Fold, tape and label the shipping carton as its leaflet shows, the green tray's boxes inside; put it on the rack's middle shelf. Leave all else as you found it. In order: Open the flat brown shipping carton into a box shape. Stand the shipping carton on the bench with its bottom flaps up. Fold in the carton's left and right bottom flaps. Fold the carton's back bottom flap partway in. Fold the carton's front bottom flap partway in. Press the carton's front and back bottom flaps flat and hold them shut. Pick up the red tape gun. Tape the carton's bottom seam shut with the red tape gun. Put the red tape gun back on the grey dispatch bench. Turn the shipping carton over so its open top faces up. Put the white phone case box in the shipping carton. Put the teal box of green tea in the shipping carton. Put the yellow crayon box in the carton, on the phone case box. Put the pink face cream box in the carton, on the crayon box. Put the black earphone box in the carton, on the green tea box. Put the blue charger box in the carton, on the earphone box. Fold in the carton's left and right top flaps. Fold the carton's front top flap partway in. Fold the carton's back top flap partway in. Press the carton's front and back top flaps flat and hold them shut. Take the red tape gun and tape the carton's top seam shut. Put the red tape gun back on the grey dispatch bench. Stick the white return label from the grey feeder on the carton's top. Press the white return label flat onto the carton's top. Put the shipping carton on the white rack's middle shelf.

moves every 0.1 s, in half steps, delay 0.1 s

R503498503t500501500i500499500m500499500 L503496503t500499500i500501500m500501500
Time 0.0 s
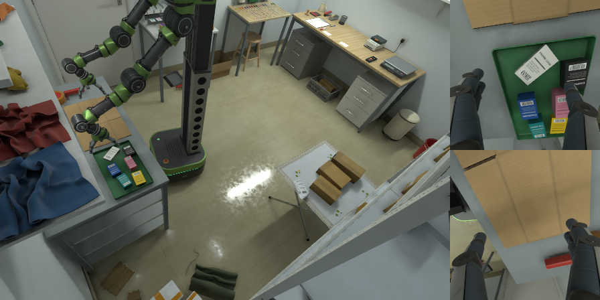C550 R325800578500600500408500461126t500425646i512574647m488574647e373716622 L371810477500600500592500539126t500575645i512426647m488426647e415714519

R496498501495500503500t500509500i500491500m500491500 L479498509498498511500t500495500i500505500m500505500
R487500495488500509500t500512500i500488500m500488500 L446502516497498525500t500495500i500505500m500505500
R477502491483500514500t500511500i500489500m500489500 L413504526494496538500t500495500i500505500m500505500
R473504490480500519500t500510499i500490499m500490499 L395502534494494546500t500495500i500504500m500504500
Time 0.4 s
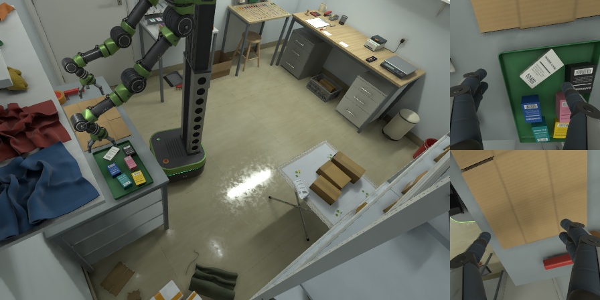C550 R324800577498600497408497461111t500435646i512563647m488563647e374716623 L367810478493600499592506540122t500570646i512431647m488431647e415715520

R474504492478500519500t500511500i500489500m500489500 L388498539497490550500t500495500i500505500m500505500
R474502492478500521500t500511500i500489500m500489500 L387494544499490551500t500496500i500504500m500504500
R476502495478500521500t500512500i500488500m500488500 L392490549501488551500t500496500i500504500m500504500
R479500497478498521500t500511500i500489500m500489500 L395484554501486551500t500496500i500504500m500504500
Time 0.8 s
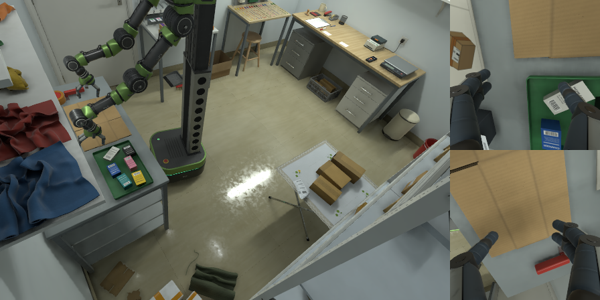C550 R319801575488598486409483462086t500448646i512551647m488551647e377721627 L349810483468595497585530543111t500565646i512437647m488437647e416718524

R482498500478498519500t500511500i500489500m500489500 L401482561505486550500t500496500i500504500m500504500
R486498501478498519500t500511500i500488500m500488500 L406478566507484552500t500496500i500504500m500504500
R489498507480498519500t500512500i500488500m500488500 L414474573511484549500t500496500i500504500m500504500
R494498510480498521500t500512500i500488500m500488500 L421472577515482548500t500496500i500504500m500504500
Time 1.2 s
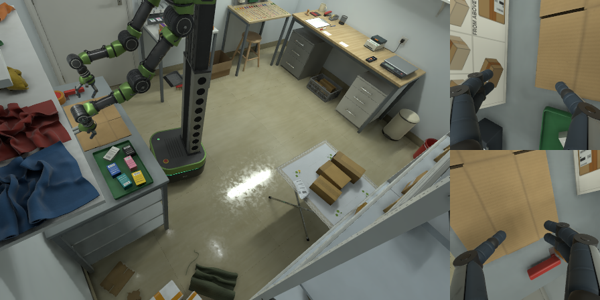C550 R316801574477594474412469464059t500461646i512537647m488537647e381726632 L332808492445583496571549551101t500560646i512441647m488441647e419722530

R499498513480498521500t500512500i500488500m500488500 L430470581516480546500t500496500i500504500m500504500
R504496518480498519500t500513500i500487500m500487500 L442470587520480545500t500496500i500504500m500504500
R509496521482498518500t500505499i500496499m500496499 L455470592524478542500t500496500i500504500m500504500
R514496526482496518500t500516494i500487496m500487496 L466470596530478541500t500496500i500504500m500504500
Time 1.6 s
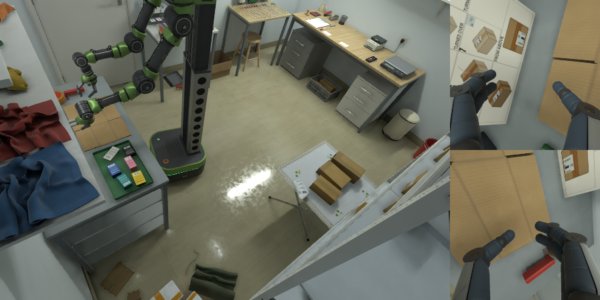C550 R315801576468588465416456467030t500476646i512523647m488523647e388731638 L321803505427569496552559562092t500555646i512446647m488446647e424728537

R521496530484496518500t500503499i500497499m500497499 L479472599533478536500t500496500i500504500m500504500
R528496533485496518500t500514495i500489497m500489497 L492474602534480533500t500496500i500505500m500505500
R535494537487496515500t500497503i500501502m500501502 L507478605538480531500t500496500i500505500m500505500
R542494540487496515500t500506498i500495499m500495499 L520482608541482526500t500496500i500505500m500505500
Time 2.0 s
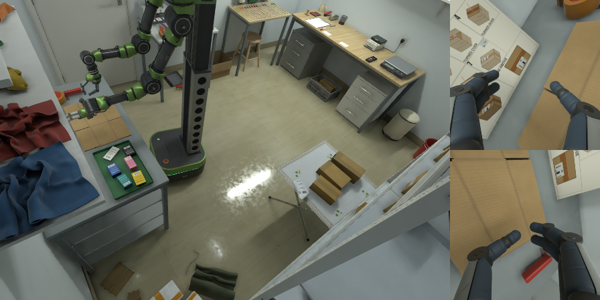C550 R318800580461581457421446470011t500487642i512515644m488515644e397737645 L317799520416555497533555577082t500550646i512451647m488451647e432734544

R547494545489494513500t500495503i500503502m500503502 L535484609544482523500t500496500i500505500m500505500
R554494547489494513500t500495502i500503501m500503501 L547486608545484519500t500496500i500505500m500505500
R558496550490494510500 L559488608547484516500t500496500i500505500m500505500
R565496551492496510500 L569490606548486512500t500495500i500505500m500505500
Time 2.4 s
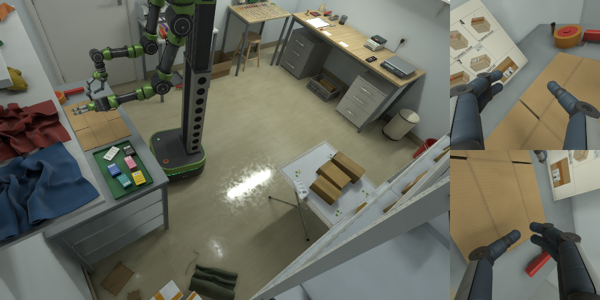C550 R325799586457575450426439471017t500483645i512517646m488517646e408741653 L322796537411545499518538590072t500546646i512457647m488457647e443739552

R571494552492496508500 L579494605551488507500t500495500i500505500m500505500
R575492553494494508500 L589494603550490505500t500495500i500505500m500505500
R580490554495494505500 L597494603551492501500t500495500i500505500m500505500
R582490555495494505500 L604492600551494499500t500495500i500505500m500505500
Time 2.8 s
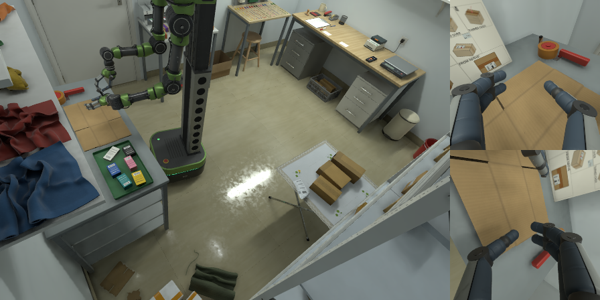C550 R336798594455571446430434472020t500481645i512518646m488518646e421743662 L334795553409541504511514599061t500540646i512462647m488462647e458742559

R570492546 L590492580543498499500t500495500i500505500m500505500
R545494529 L558496550t500495500i500505500m500505500
R521496514500498500500 L528498524513500501500t500495500i500505500m500505500
Lt500495500i500505500m500505500
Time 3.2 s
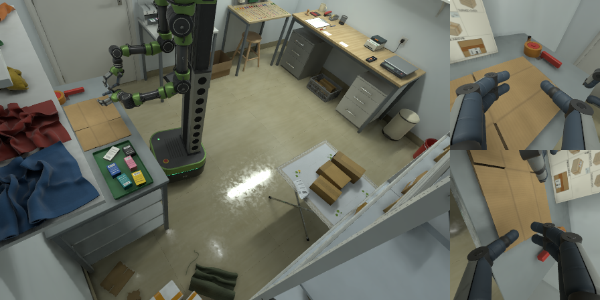C550 R346797601455569444432433472020t500481645i512518646m488518646e433742669 L347794565409541511509493599049t500534646i512468647m488468647e473742563

Lt500494500i500505500m500505500
Lt500494500i500505500m500505500
Lt500494500i500505500m500505500
Lt500494500i500505500m500505500
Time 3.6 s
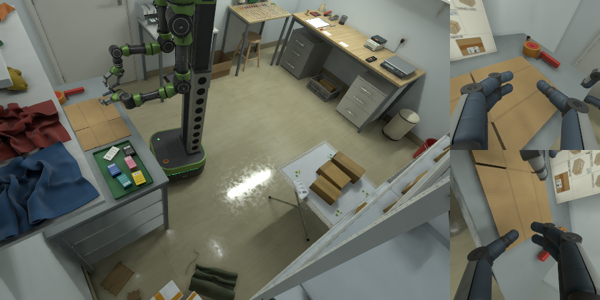C550 R346797601456570444432433471020t500481645i512518646m488518646e434742669 L347794566409541511508491599037t500527646i512473647m488473647e474742564

R504498501 Lt500494500i500505500m500505500
R504498501 L504496501t500494500i500505500m500505500
R504498501 Lt500494500i500505500m500505500
Lt500494500i500505500m500505500
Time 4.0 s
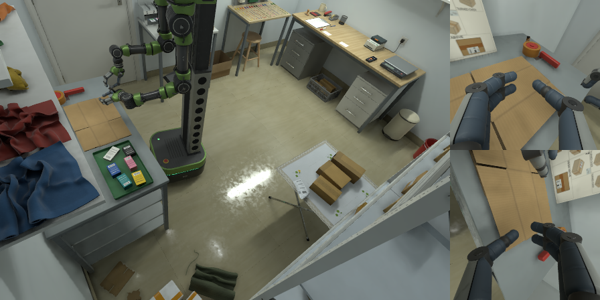C550 R346797601455570444432433471020t500481645i512518646m488518646e434742669 L347794566409540511509492599024t500520646i512479647m488479647e474742564

Lt500494500i500505500m500505500
Lt500494500i500505500m500505500
Lt500494500i500506500m500506500
Lt500494500i500506500m500506500
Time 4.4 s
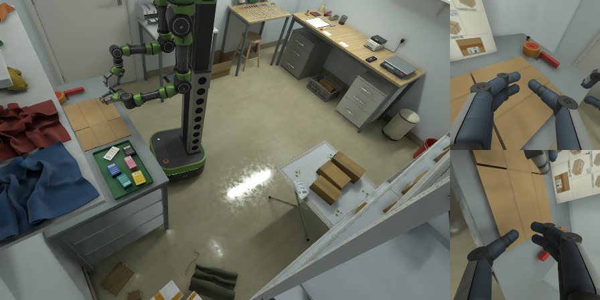C550 R346797601456570444432433471020t500481645i512518646m488518646e434742669 L347794566409540511509492599011t500513646i512485647m488485647e474742564

Lt500494500i500506500m500506500
Lt500495500i500506500m500506500 B499500501
Li500506500m500506500 B495497511
Lt500496499i500503499m500503499 B487491528
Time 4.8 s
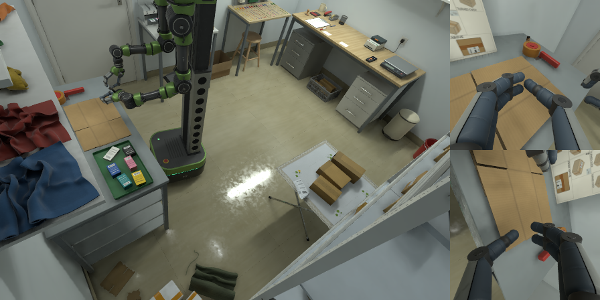C550 R346797601456570444432433471020t500481645i512518646m488518646e434742669 L347794566409540511508491599000t500506646i512492647m488492647e474742564

Lt500486493i500511495m500511495 B479485546
Lt500481489i500515492m500515492 B474482556
Lt500477484i500519489m500519489 B473482558
Lt500482488i500515492m500515492 B477485549
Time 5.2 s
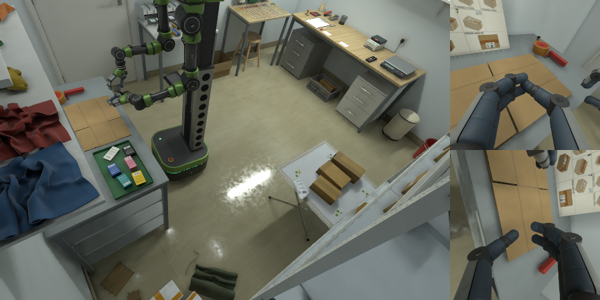C550 R356797594463570439436433462020t500481645i512518646m488518646e434742673 L361794560409540499495491600000t500501643i512496645m488496645e486742573

Lt500489493i500510495m500510495 B484490533
Lt500496497i500505498m500505498
Lt500502501i500499501m500499501
Lt500502501i500498501m500498501
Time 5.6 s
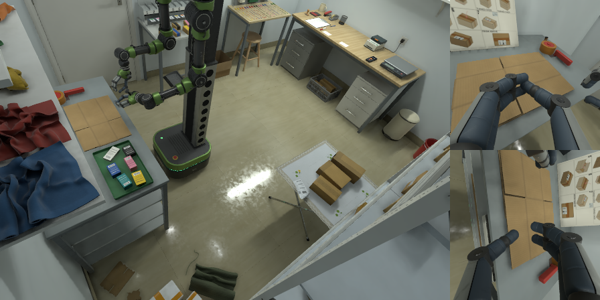C550 R362796592468570436440433457020t500481645i512518646m488518646e433742677 L371793558409540491487492599000t500502643i512497645m488497645e495742583

hold
Lt500501500
hold
hold
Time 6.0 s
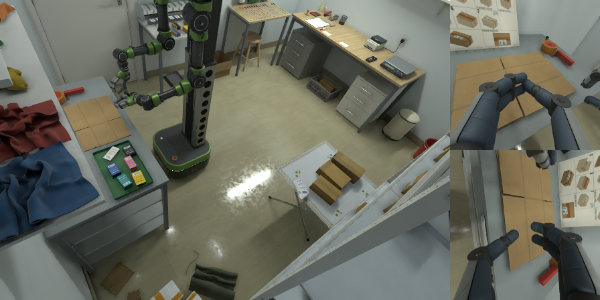C550 R361797591468570436439433457020t500481645i512518646m488518646e433742676 L370794557409540492487491599000t500503644i512495646m488495646e494742582

hold
hold
hold
hold
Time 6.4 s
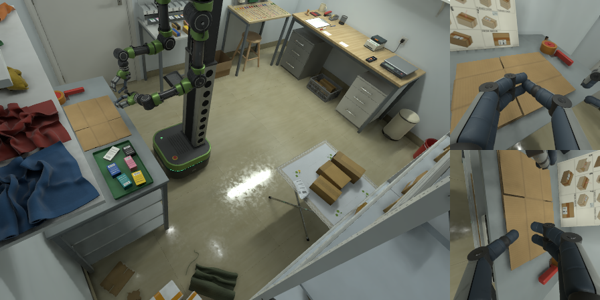C550 R362797591468570436439433457020t500481645i512518646m488518646e433742677 L370794557409540492487492599000t500503644i512495646m488495646e494742582

hold
hold
R502500502 L502500502
R500510500e500512498 L500510502e498512500
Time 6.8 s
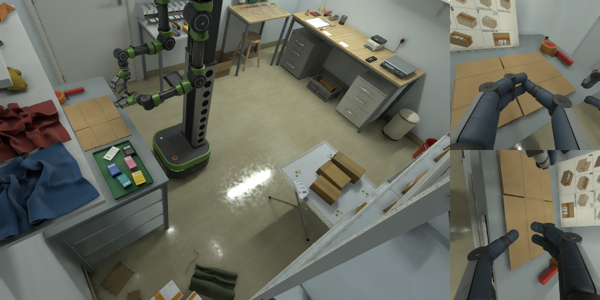C550 R362797591468570436439433457020t500481645i512518646m488518646e433742677 L370794557409540492487492599000t500503644i512495646m488495646e494742582

R500528500e500528498 L500528500e498528500
R500548500e500544500 L500548500t500499500e498544498
R502564502e500554500 L502562500e496554499
R502566502e500558500 L502564502e498558498
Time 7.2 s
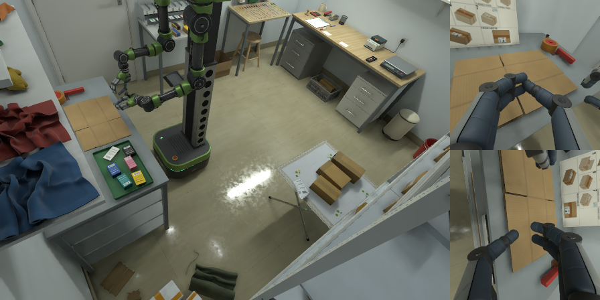C550 R361802591468570436439433457020t500481645i512518646m488518646e433745676 L370799557409541492487492599000t500503644i512495646m488495646e494745582

R502562502e500558500 L502562502e498558498
R502558502e500558500 L502558502e500558500
R502556502e500558500 L502558502e500558500
R502554502e500558500 L502554500e500558500
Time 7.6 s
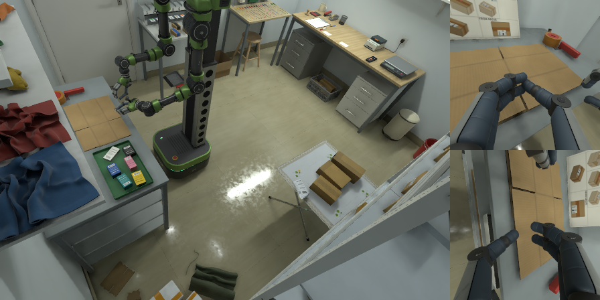C550 R362812591468570436439433457020t500481645i512518646m488518646e433754676 L370809557409540492487492599000t500503644i512495646m488495646e494754582

R502544502e500558500 L500544500i500501500m500501500e504558501
hold
L500512502
hold
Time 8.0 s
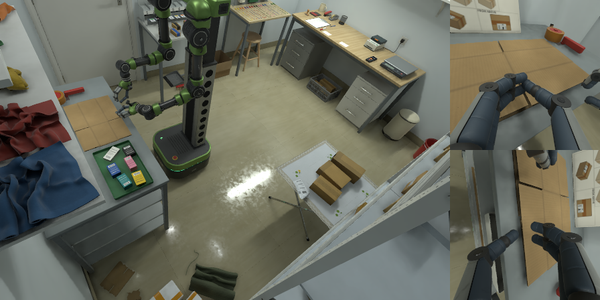C550 R362818591468570436439433457020t500481645i512518646m488518646e433763677 L370815557409540492487491599000t500503644i512495646m488495646e494763582

hold
hold
R500500500
R500500500
R500502500 L502502500
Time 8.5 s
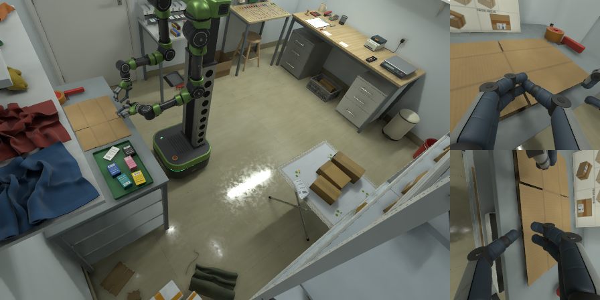C550 R362818591468570436439433457020t500481645i512518646m488518646e433764677 L370816557409540492487492599000t500503644i512495646m488495646e494764582

R492516494 L502516500
R485532487 L502534498
R475546481 L502548498
R473548479 L501554496
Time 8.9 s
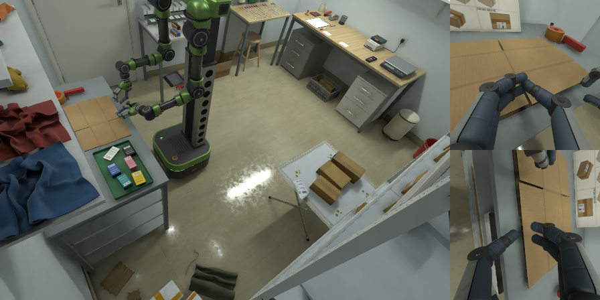C550 R361820590468570436439433457020t500481645i512518646m488518646e432764676 L370818557409540492487492599000t500503644i512495646m488495646e493764582

R478540482 L502548498
R483526487 L502538500
R490516492 L502528502
R490508494 L504524501
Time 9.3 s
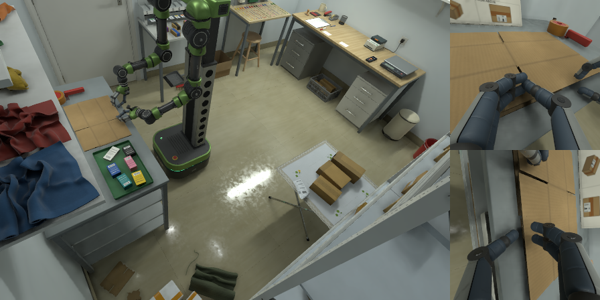C550 R357827587469570436439433457020t500481645i512518646m488518646e428764672 L370825556409540492487491599000t500503644i512495646m488495646e490764580

R490504492 L505520503
R486504491 L505520503
R485504489 Lm500499501
R486502491498500500500
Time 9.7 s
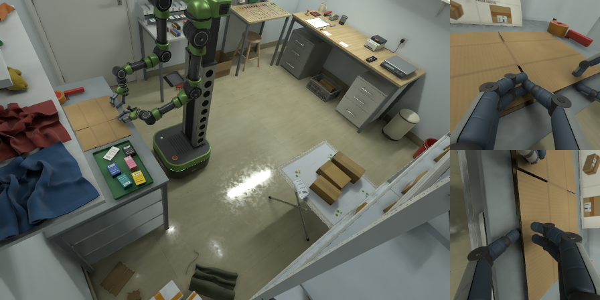C550 R355828586468570436440433457019t500482645i512518646m488518646e426764670 L369826556408539491487492599000t500503644i512495646m488496645e489764579

R490496494492500510500t500497501
R495488497484500522500 Lt500500499m500498501
R500482500478500531500 Lt500500499
R500478500475500534500 Lt500499500
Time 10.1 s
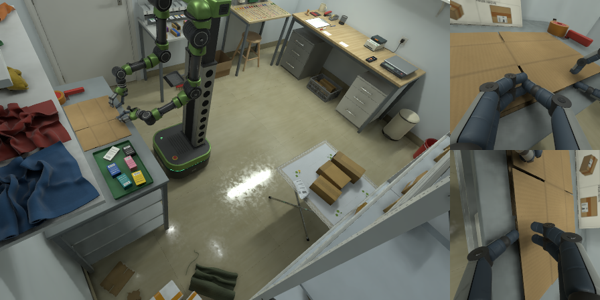C550 R354828585466567434442430459020t500481645i512518646m488518646e427764671 L369826556408538491487492599000t500504644i512495646m488497645e489764579

R500476500473500537500 Lt500500501
R498476498473500537500
R497478497473500537500t500504499
R495478495473500537500t500506499
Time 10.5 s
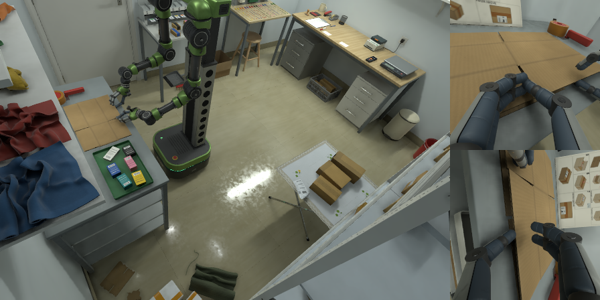C550 R354824586455550426456416469025t500476647i512518646m488518646e434763677 L369826556408538491487492599000t500504644i512496646m488496645e489764579

R492478494473500537500t500507498 Lt500500499m500498501
R490478492473500537500t500508498
R487474489475500534500t500509498
R482470485479500527500
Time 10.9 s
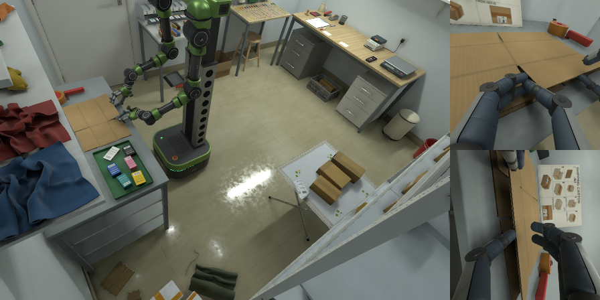C550 R354821585448531421473406481024t500477646i512518646m488518646e439762682 L369826556408538491487492599000t500504644i512496646m488496645e489764579

R480466482490500512500t500508499
R478466482500500500500
R480472486503502495500
R488486490505500493500
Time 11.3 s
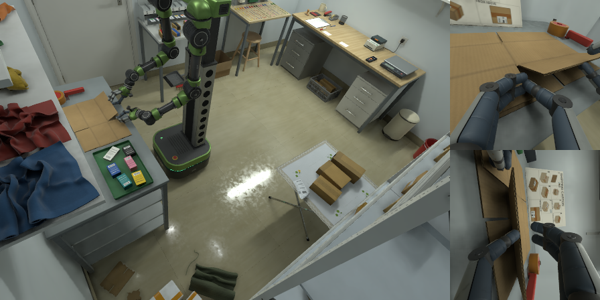C550 R351816584445520419483402487018t500483645i512518646m488518646e439762682 L369826556408538491487492599000t500504643i512496646m488495645e488764579

R498512498508500488500 Li500501500
R505536503513500483500t500502499 Lm500499501
R502542502513500483500t500501500
R497534497510500488500
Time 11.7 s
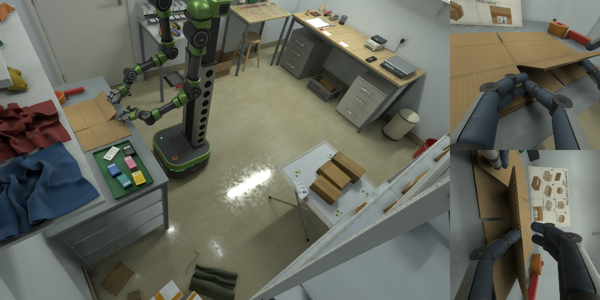C550 R351817583447527420477404484017t500484645i512518646m488518646e438763681 L369826556408538491487492599000t500504643i512496646m488495645e488764579

R492526494t500499500
R490520492503500495500
R490512494 Lm500499501
Rt500499500
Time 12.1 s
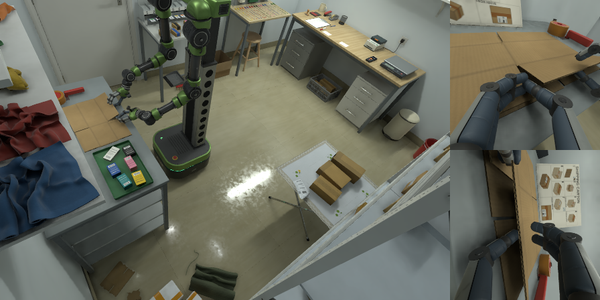C550 R350822583448533421472406480019t500482645i512518646m488518646e435763679 L369826556408538491487492599000t500504643i512496646m488496645e489764579

R498502498 Lt500499501
Ri500497500m500497500
Ri500496500m500496500 Lt500499500
Ri500496500m500496500
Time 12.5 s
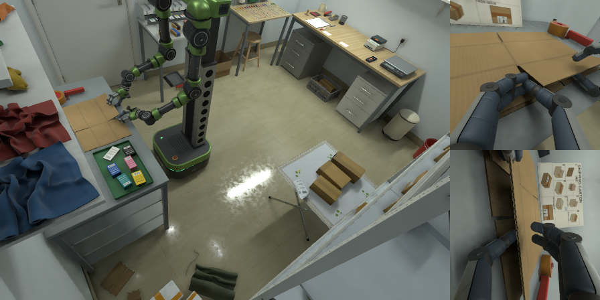C550 R349823582449533421471407479020t500481645i512517646m488517646e434763678 L369826556408538491487492599000t500504644i512496646m488496645e489764579

Ri500496500m500496500 Lm500500501
Ri500496500m500496500
Ri500496500m500496500
Ri500496500m500496500
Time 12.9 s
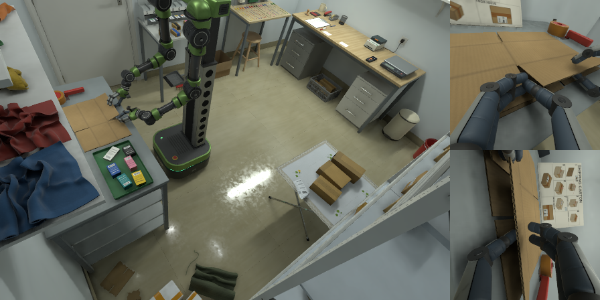C550 R349823582449533421471407479015t500481645i512513646m488513646e434763678 L369826556408538491487492599000t500504644i512496646m488496645e489764579

Ri500496500m500496500 L508520506
Ri500496500m500496500
Ri500495500m500495500
Rt500503499i500499499m500499499
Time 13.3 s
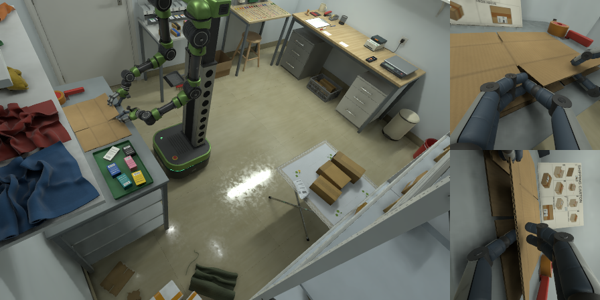C550 R349823582449533421471407479010t500481645i512508646m488508646e434763678 L369826556408538491487492599000t500504644i512496646m488496645e489764579

Rt500514495i500492496m500492496
Rt500525488i500484491m500484491
Rt500531482i500478487m500478487
hold
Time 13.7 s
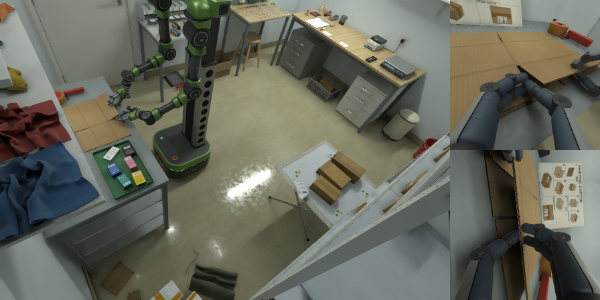C550 R349823582449533421471407479000t500487643i512503644m488503644e434763678 L369826556408538491487492599000t500504644i512496646m488496645e489764579

Ri500480488m500479488
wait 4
R498500500
hold
Lm500499501
hold
hold
R495496497508500490500
R493490495516500478500
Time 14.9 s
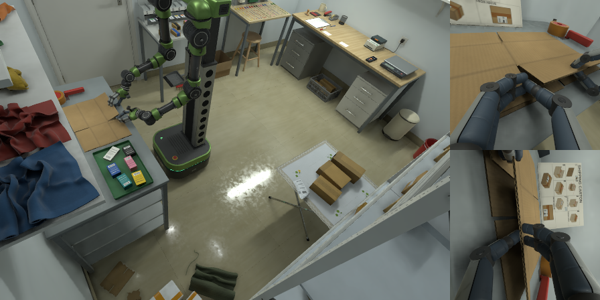C550 R349823582449533421471407479000t500488643i512502644m488502644e434763678 L369826556408538491487492599000t500504644i512496646m488496645e489764579

R490484494522500470500
R488482492526498468500
R488484492525498466500
R488482492525498466500
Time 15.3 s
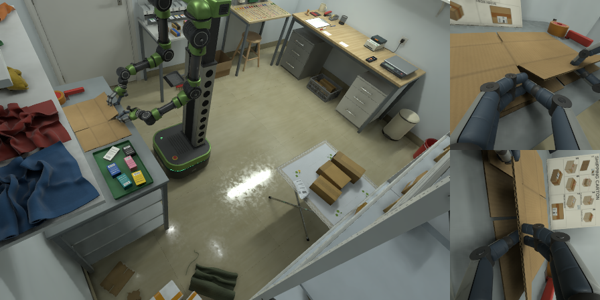C550 R349822582455549425458414469000t500488643i512502643m488502644e431764674 L369826556408538491487492599000t500504644i512496646m488496645e489764579

R488482492527498463500
R488482490527498463500
R488482490527498463500
R488482492525498466500 L506518509501498496500
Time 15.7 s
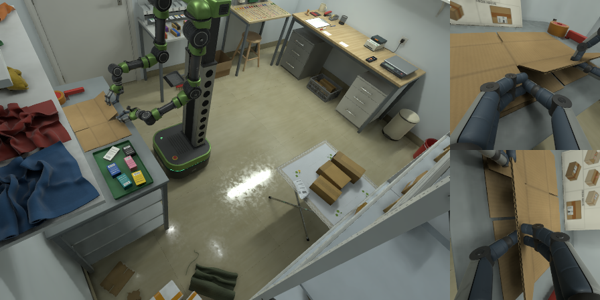C550 R347820581466566433444429458000t500487643i512501643m488502644e423764667 L369826556408538491487492599000t500504644i512496646m488496645e489764579

R490486494519498475500i500482490 L497508521493492495500
L487498536483484498500
R498496498505500493500 L481498545473484498500
L476504548465488500500
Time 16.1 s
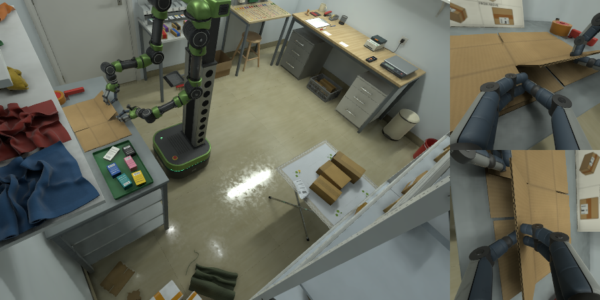C550 R346818580475575439436440452000t500486643i512500643m488502644e415763661 L368826558409538485482497598000t500504644i512496646m488493646e491764580

L476508546463492500500
L477510544463494500500m500502499
L474510547473496500500m500502499
L472512547
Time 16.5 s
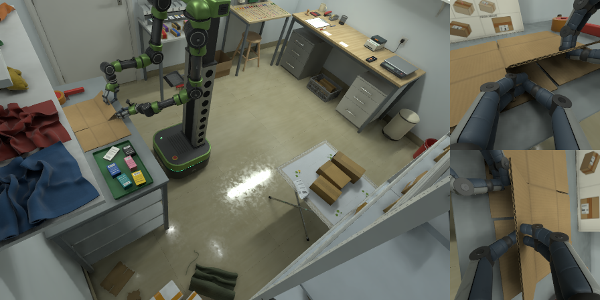C550 R346818580476576439436440452000t500486643i512500643m488502644e414763661 L364827565410535473477516596000t500504644i512496646m488494646e493764580

L475520536
R502494502500500500500 L486526521m500502499
R510460498492500510500 L496522509
R519422494484500520500
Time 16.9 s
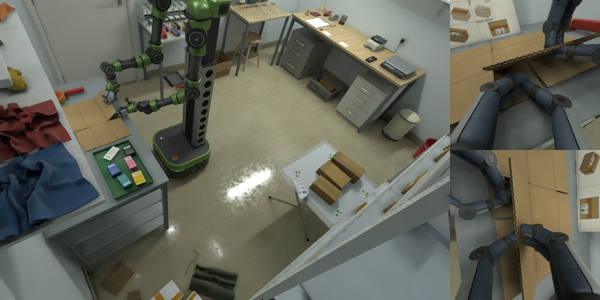C550 R346817580475575439436440452000t500486644i512500643m488502644e415763661 L360829570410532470476521595000t500504644i512496646m488492646e489764579

R531394483476500528500 L502518502502500498500
R541382470473500533500
R552386456473500535500 Lt500499500
R561392441474500532500
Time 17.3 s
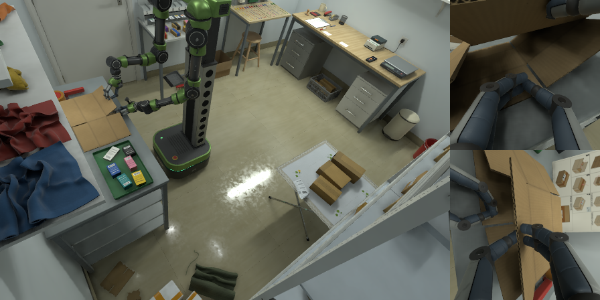C550 R350802577464563431447426460000t500486643i512500643m488502644e421764666 L360829570410532470476522595000t500504644i512496646m488491646e488764579

R569406431476498530500 L502518500503502495500
R575420422477498526500 L504518499503506495500
R579434413482498520500 L504518499501512496500
R583448405487500515500 L504518499501516496500
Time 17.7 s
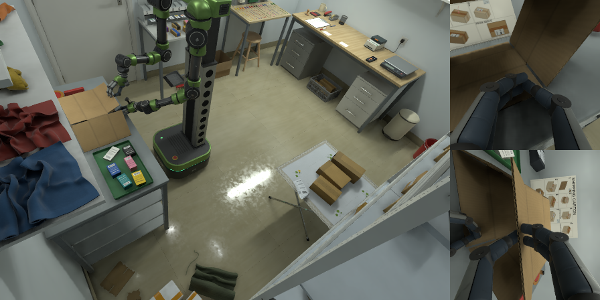C550 R360787566455547424460414470000t500487643i512500644m488502644e426764671 L360829570410532471478522595000t500504644i512496646m488491646e488764579

R584460397495500505500 L504518499501518496500
R583470393501500496500 L504518499501520496500m500506499
R580484390506498488500 L503518497501520496500
R580498390509498486500 L503518497499520496500
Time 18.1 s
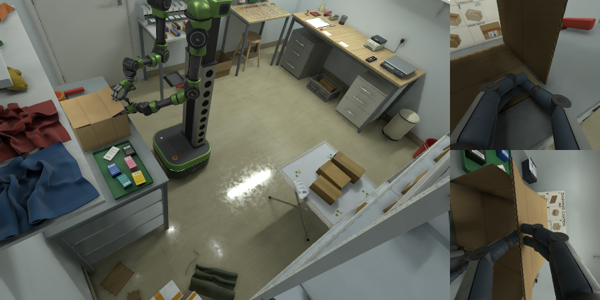C550 R373781550453544423463411472000t500487643i512500644m488502644e424764667 L361829570408532479487524596000t500504644i512496646m488490647e488764579

R580514392511498485500 L503518497502516498500
R579528394511498485500
R576546399511498485500
R567554407511500485500
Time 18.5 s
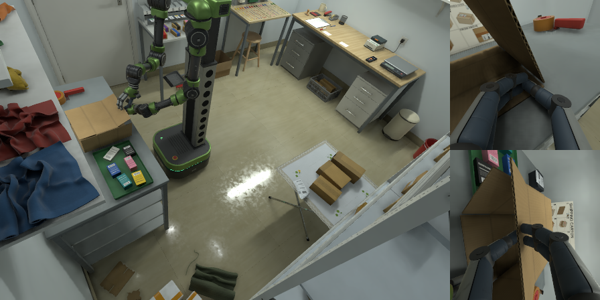C550 R386783533457551426457416467000t500487643i512500644m488502644e421763652 L361829570406531486494525597000t500504644i512496646m488491646e487764578

R549544434508500488500 L502518502503502495500
R526524468
R495498515493498506500
R469478554485498518500
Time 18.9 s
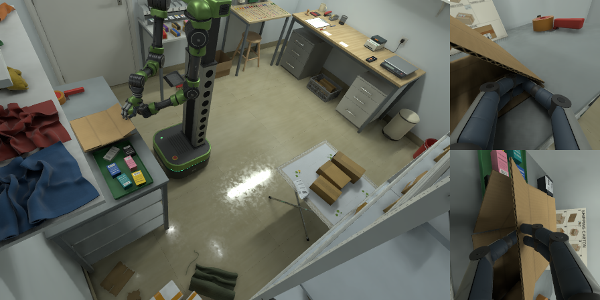C550 R393789523459556428453419464000t500487643i512500644m488502644e420760641 L361829570406532487495525597000t500504644i512496646m488491646e486764578

R451474585479498525500
R438478600477500528500
R433490605481500525500
R432500601484502522500
